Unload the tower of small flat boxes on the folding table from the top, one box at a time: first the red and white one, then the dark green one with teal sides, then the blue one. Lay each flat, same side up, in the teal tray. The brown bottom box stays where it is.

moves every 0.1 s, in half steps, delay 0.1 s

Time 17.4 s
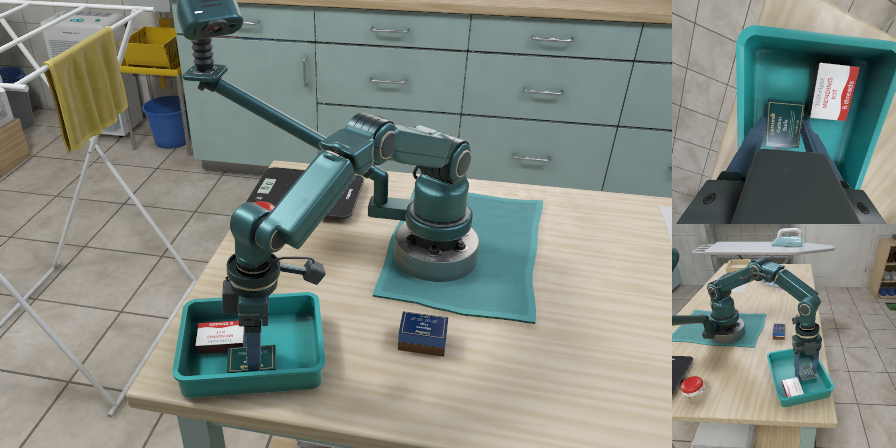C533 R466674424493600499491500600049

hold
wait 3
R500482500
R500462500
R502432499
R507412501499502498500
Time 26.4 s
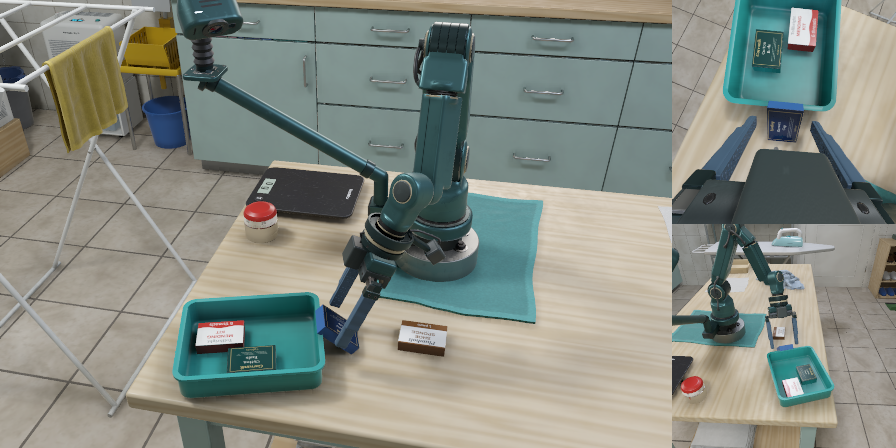C533 R497666437459591495491502600080

R502518499
R502510499
hold
R500500500500500500467
hold
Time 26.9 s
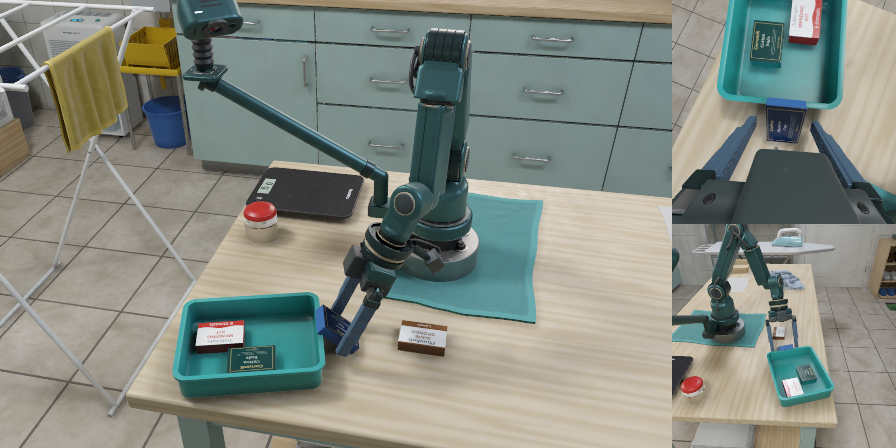C533 R497670436459591494491502600080

hold
R500500500
R500500500500500500496
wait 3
R498486501
R498474501
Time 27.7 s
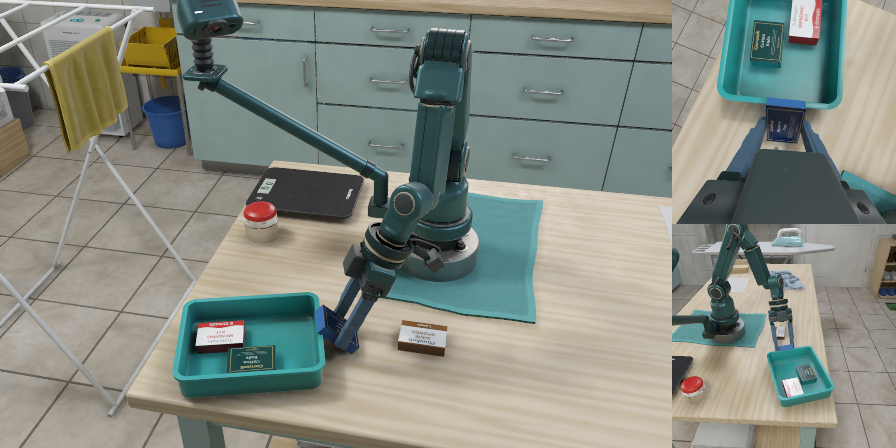C533 R497670437459591494490502600049

R500462500
R500458500
R495456503501500490500
R490456503504502477500
R481462503505502463500
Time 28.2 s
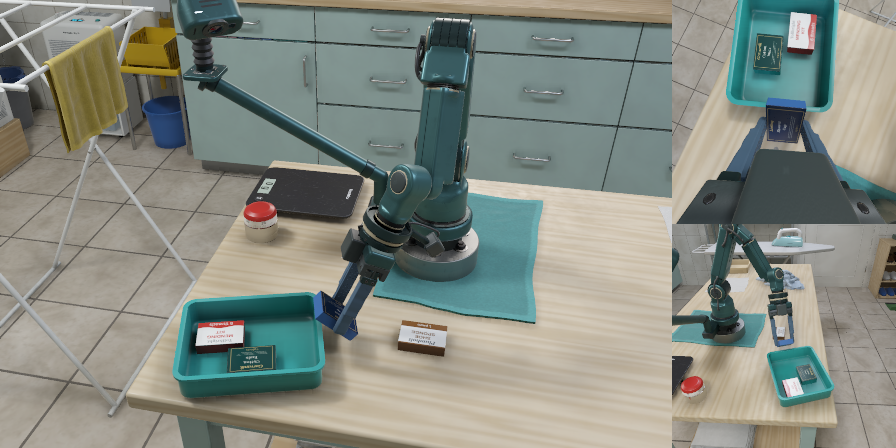C533 R496662437461592495491502600049

R477468504505500454500
R472478504504498450500
R467484502504496448500
R462492502504496448500
R458496502504498448500
